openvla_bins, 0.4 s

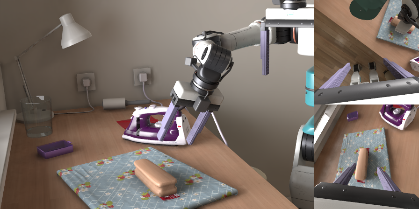R 52 90 1307, -37 79 49, 88 14 45, 82. L 352 -86 1248, 5 96 26, -85 -10 52, 128. Camera 587, -5 -96 -26

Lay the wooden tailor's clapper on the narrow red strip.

done
